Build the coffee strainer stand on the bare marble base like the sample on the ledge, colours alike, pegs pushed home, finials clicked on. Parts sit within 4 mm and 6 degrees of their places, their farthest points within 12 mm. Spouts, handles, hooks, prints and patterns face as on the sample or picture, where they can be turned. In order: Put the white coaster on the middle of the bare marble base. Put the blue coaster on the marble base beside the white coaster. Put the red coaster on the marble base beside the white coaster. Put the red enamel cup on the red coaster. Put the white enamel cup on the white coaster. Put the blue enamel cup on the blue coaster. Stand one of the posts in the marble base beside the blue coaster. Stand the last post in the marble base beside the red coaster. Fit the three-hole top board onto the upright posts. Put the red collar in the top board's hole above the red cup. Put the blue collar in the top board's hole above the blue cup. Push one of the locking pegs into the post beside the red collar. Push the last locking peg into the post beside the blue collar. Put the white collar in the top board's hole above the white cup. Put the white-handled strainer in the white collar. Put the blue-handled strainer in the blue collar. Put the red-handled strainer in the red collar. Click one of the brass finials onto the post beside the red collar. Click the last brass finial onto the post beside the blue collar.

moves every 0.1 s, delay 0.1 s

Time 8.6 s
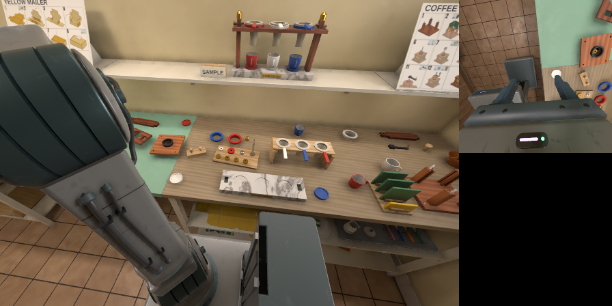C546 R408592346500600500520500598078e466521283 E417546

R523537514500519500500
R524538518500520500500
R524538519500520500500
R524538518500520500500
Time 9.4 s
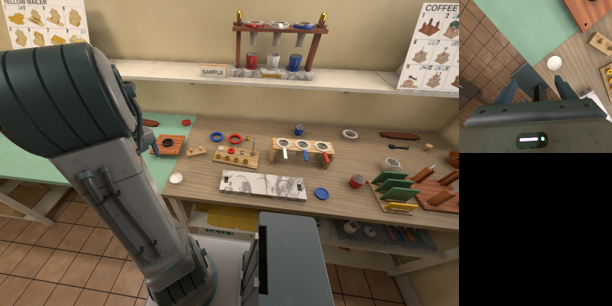C546 R427624360499600500570501571078e464522291 E417546

R524538518500520499500
R523540518501519499500
R522543517501517500500
R516545513500513500500
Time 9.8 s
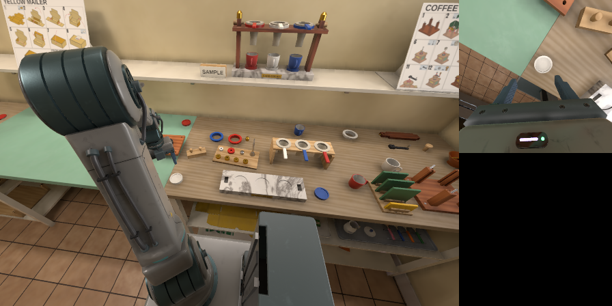C546 R437642367500600500588500548078e461526303 E417546

R511546508500509500500
R505537503
R502524500
R500511500
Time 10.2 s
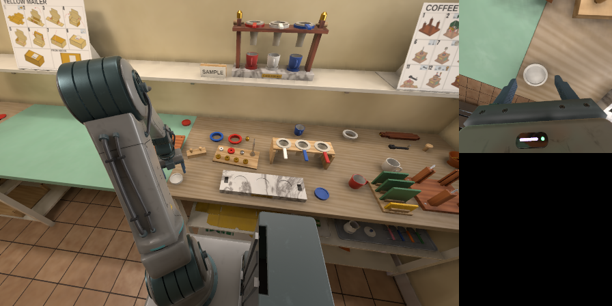C546 R442660370500600500593500538078e456533317 E417546

hold
hold
hold
hold
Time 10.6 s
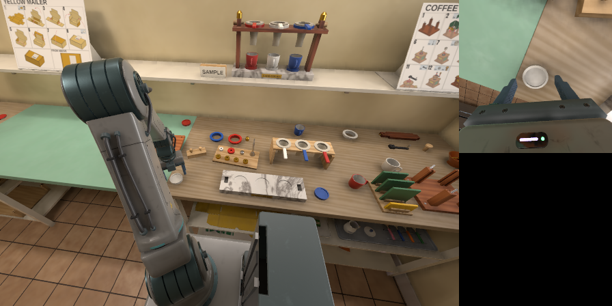C546 R441661371500600500592500538078e456533318 E417546

R499506500
R500512500e500505509
R500514499e500506510
R501512500
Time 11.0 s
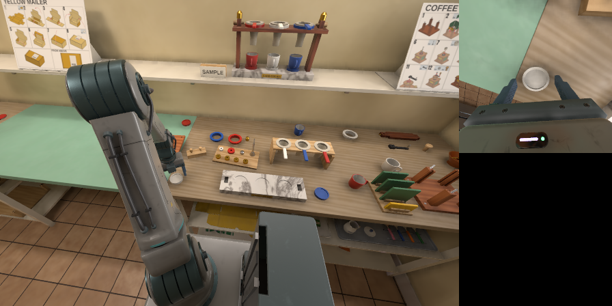C546 R441664370500600500592500538078e456534319 E417546

hold
R500502500
hold
hold
R499500500500501500460
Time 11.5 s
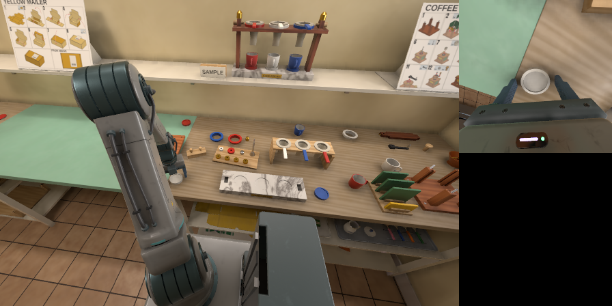C546 R442666370500600500592500538078e456536322 E417546

R500500500500501500460
R500500500500500500460
R500500500500500500490
R500495500500500500490
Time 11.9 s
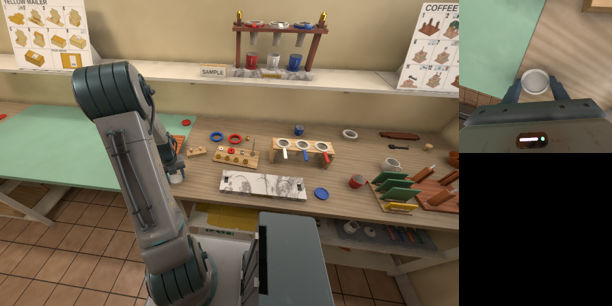C546 R441666370500600500593500538057e455536322 E417546

R500487500500500500490
R505476499
R513466498500502500500
R526467497500504500500
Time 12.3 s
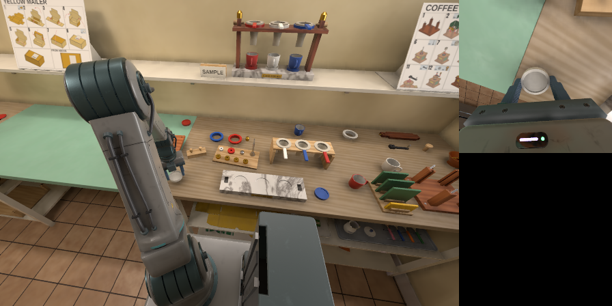C546 R443659370500600500593500537057e457533318 E417546

R540477495500506500500
R549487494500507500500
R552492494500508499500
R552494494500508499500
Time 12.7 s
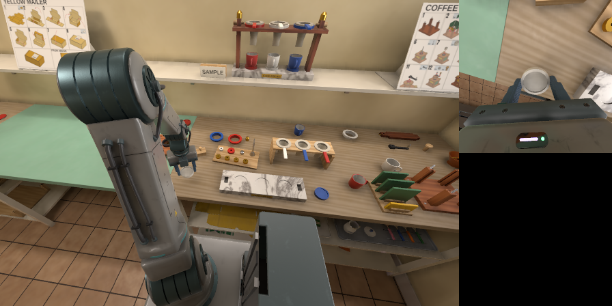C546 R460650368499600500596500529057e465528309 E417546

R553495494499508500500
R553495495500509500500
R553495494500509500500
R552495494500508499500
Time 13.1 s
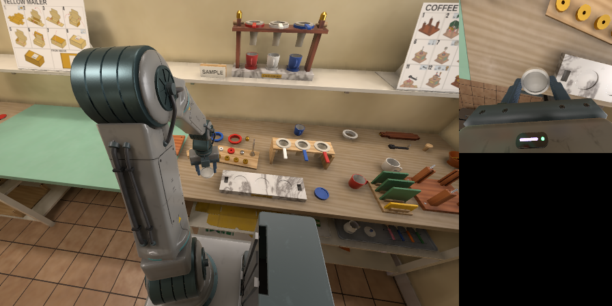C546 R485648365499600500599501515057e474526306 E417546

R553495494500508499500
R553495494500508500500
R553495494500508500500
R552495494500508499500
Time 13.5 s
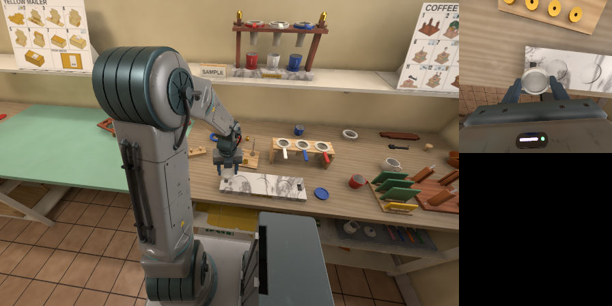C546 R505646363499600500600501505057e478526306 E417546

R552495494500508499500
R552496494500508500500
R553499494499508500500e521507511
R546508495499507500500
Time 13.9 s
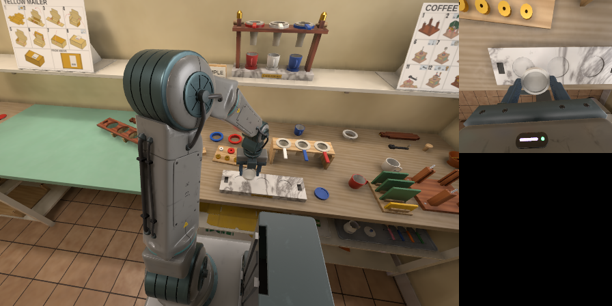C546 R531644360500600500600500491057e488528310 E417546

R534522496500505499500
R520529498501503499500
R507525499
R501515500
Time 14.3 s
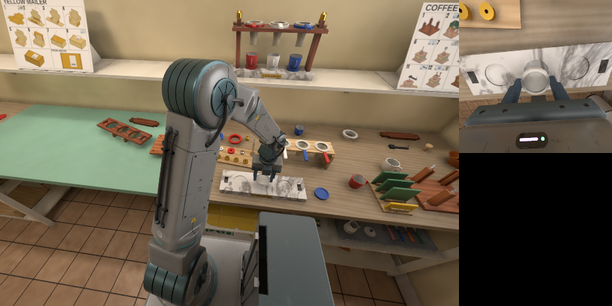C546 R540653359500600500599500486057e494532316 E417546

hold
R500501500
hold
hold
R500505502
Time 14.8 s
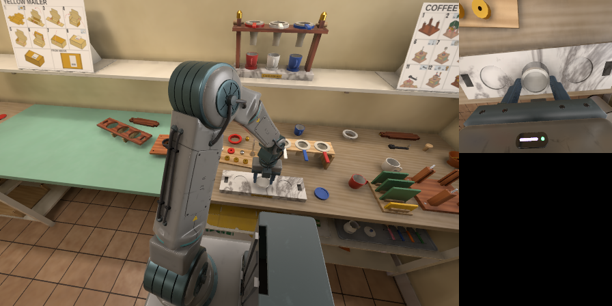C546 R541656359500600500599500486057e495534318 E417546

R501510504
R501511504
R500509502
R500505500
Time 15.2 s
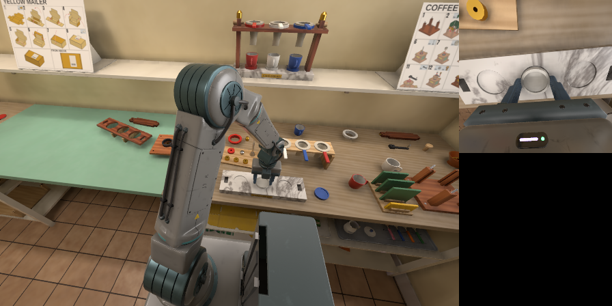C546 R541660360500600500599500486057e496536320 E417546

hold
hold
R500500500500500500514
hold
hold
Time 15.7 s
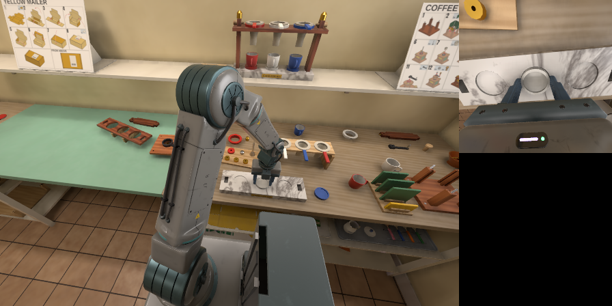C546 R541660360500600500599500486057e497536321 E417546

hold
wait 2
R500491500
R502481499500500500507
R510471498
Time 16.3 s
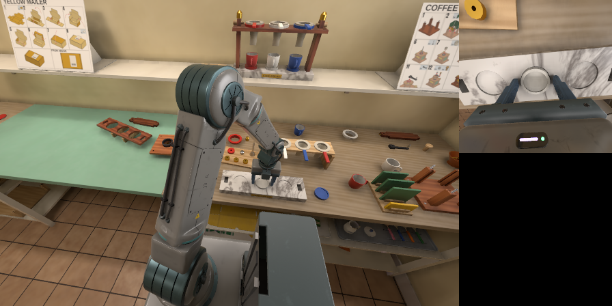C546 R541658360500600500599500486072e496535319 E417546

R520468497
R535476495
R546489492
R552497492
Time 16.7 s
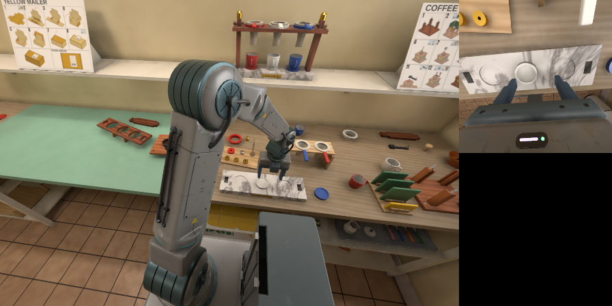C546 R552647359500600500599500486078e500534316 E417546

R552500492
R552500492
R552501491
R553501491
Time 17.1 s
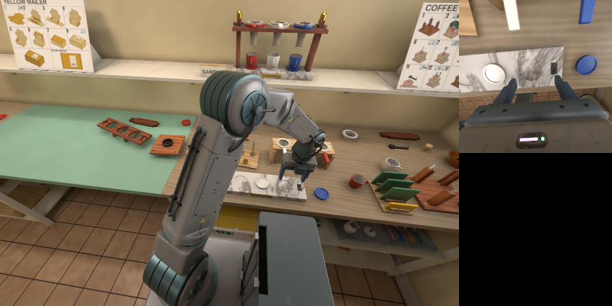C546 R571646356500600500599500486078e509539319 E417546

R552501492
R551504492
R548509493
R537521494
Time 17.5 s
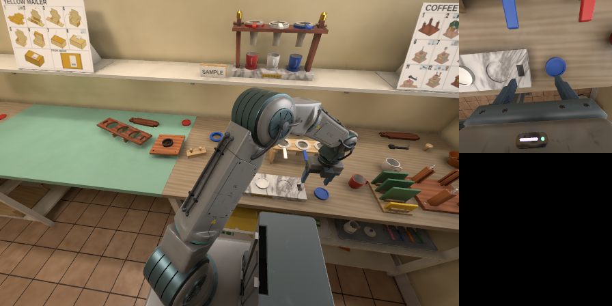C546 R596648351499600500599501486078e526551321 E417546

R524531496
R511530498
R504521500
R500510500
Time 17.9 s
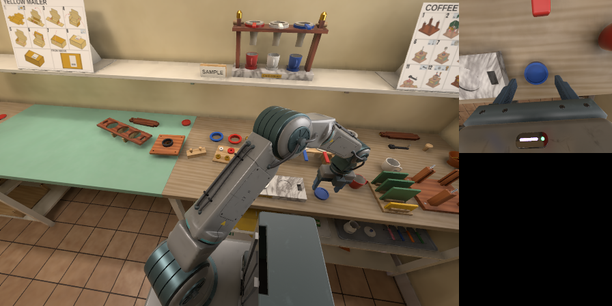C546 R605659350499600500599501486078e533559323 E417546

hold
hold
hold
R500506500
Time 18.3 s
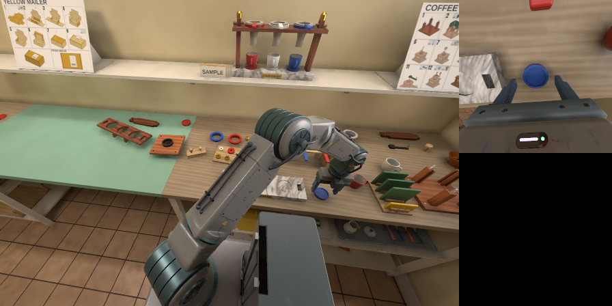C546 R605661350500600500599500486078e534559323 E417546

R500512501
R500514501
R500512501
R500507500
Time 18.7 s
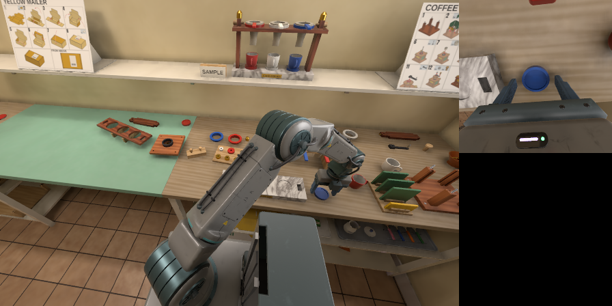C546 R605664350500600500599500486078e535561323 E417546

hold
hold
R500500500499499500460
R500500500499499500460
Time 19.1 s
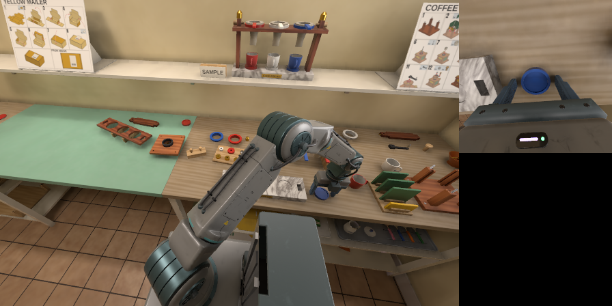C546 R605666350500600500599500486078e535562324 E417546

R500500500500500500460
R500500500500500500490
R500498500500500500490
R500491500500500500490
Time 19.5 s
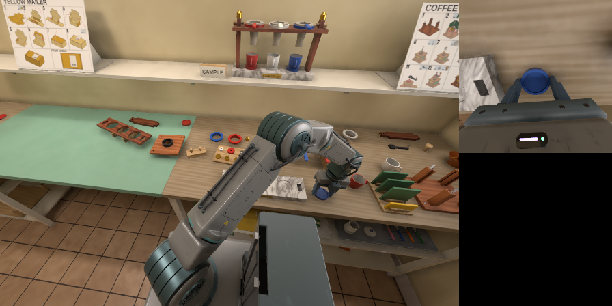C546 R605666351500600500599500487058e535562324 E417546

R498482500
R492471501
R484464502
R471466505
